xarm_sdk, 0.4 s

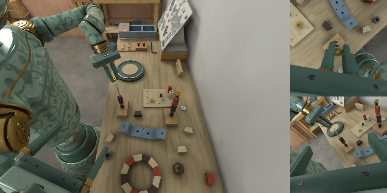R 261 -327 392, 54 77 -33, 73 -63 -28, 110. L 377 -26 257, 15 -46 -88, -95 -32 1, 15. Base. Camera 367 -473 705, 19 56 -81, 95 -32 0
right.set_servo_cartesian([260.9, -327.3, 391.6, -140.4, -64.3, 12.7])
right.set_gripper_position(850)
left.set_servo_cartesian([377.2, -25.8, 257.3, 179.5, -28.6, -71.3])
left.set_gripper_position(117)
base.move(0.0, 0.0, 0.0)

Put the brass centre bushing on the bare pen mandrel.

right.set_servo_cartesian([261.1, -327.9, 391.4, -140.3, -64.4, 12.6])
left.set_servo_cartesian([380.5, -43.3, 244.1, 179.6, -28.7, -71.3])
left.set_gripper_position(74)
base.move(-0.1, 0.2, 0.0)
